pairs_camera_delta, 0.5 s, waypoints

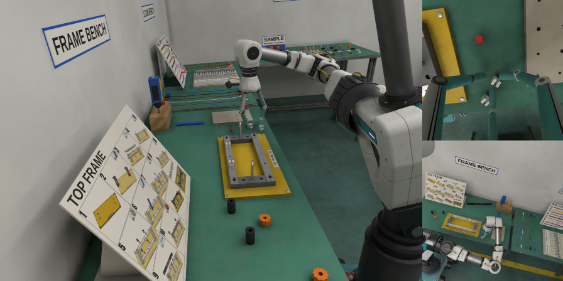R 159 -68 1182, 7 89 46, 58 -41 70, 28, tips 0 -20 199, 18 10 199, -18 11 199. Base. Camera 510, -7 -89 -46

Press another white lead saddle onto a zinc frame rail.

position x=+1 y=+3 z=+3 rotation rx=+0.0 ry=+0.0 rz=+0.1 grip=+1 thumb thumb_x=+0 thumb_y=+0 thumb_z=+0 index index_x=+0 index_y=+0 index_z=+0 middle middle_x=+0 middle_y=+0 middle_z=+0 | base forward=+0 left=+0 turn_left=+0.0
